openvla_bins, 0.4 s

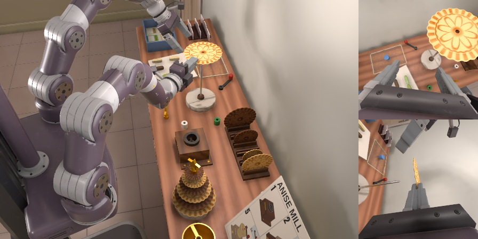R 52 -212 1250, 54 -62 56, -4 -69 -72, 4. L 16 -313 1377, 59 63 50, -32 75 -58, 94. Base. Camera 1035, -3 -68 -73

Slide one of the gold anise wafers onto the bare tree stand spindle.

128 129 130 130 127 128 18 128 129 129 128 128 128 255 128 128 128
